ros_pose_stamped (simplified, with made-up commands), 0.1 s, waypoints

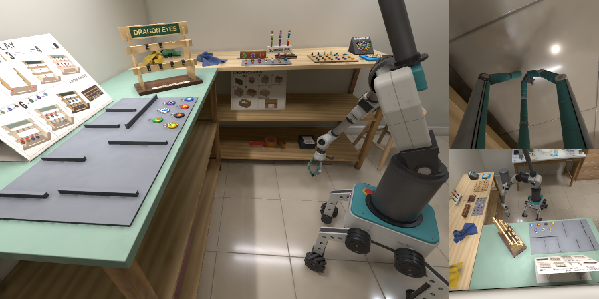R 370 -485 54, 3 6 -100, 39 92 7, 14, tips 0 -13 200, 12 7 200, -12 7 200. Base. Camera 263 849 1143, 46 -67 -58, -84 -54 -5
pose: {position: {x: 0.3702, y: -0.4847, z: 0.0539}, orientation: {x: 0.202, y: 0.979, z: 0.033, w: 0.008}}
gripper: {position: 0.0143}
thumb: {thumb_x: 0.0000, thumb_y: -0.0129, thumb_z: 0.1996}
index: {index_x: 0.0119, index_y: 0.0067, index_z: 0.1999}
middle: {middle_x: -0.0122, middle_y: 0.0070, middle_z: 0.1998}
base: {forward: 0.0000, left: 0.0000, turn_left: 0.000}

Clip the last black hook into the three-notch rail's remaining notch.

pose: {position: {x: 0.3724, y: -0.4272, z: 0.0882}, orientation: {x: 0.202, y: 0.979, z: 0.032, w: 0.008}}
gripper: {position: 0.0000}
thumb: {thumb_x: 0.0000, thumb_y: -0.0131, thumb_z: 0.1991}
index: {index_x: 0.0079, index_y: 0.0057, index_z: 0.1989}
middle: {middle_x: -0.0081, middle_y: 0.0050, middle_z: 0.1988}
base: {forward: -0.0006, left: -0.0005, turn_left: -0.001}
